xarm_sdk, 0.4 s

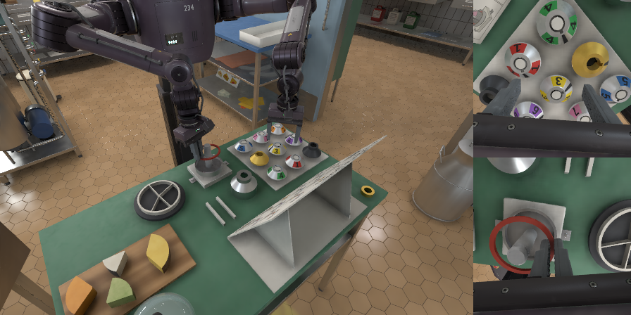R 486 -110 951, 10 4 -99, 39 -92 0, 6. L 549 184 960, 0 0 -100, -66 -75 0, 84. Base. Camera 1103 -301 1505, -66 36 -67, 48 88 0
right.set_servo_cartesian([486.2, -109.8, 951.0, 179.8, -6.4, 22.7])
right.set_gripper_position(46)
left.set_servo_cartesian([548.9, 183.8, 960.1, -179.9, 0.1, -41.2])
left.set_gripper_position(649)
base.move(0.0, 0.0, 0.0)

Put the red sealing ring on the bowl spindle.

right.set_servo_cartesian([486.8, -109.2, 905.5, 179.9, -8.1, 22.7])
right.set_gripper_position(0)
left.set_servo_cartesian([549.0, 184.0, 960.1, -179.8, 0.1, -41.2])
base.move(-0.1, 0.0, 0.0)
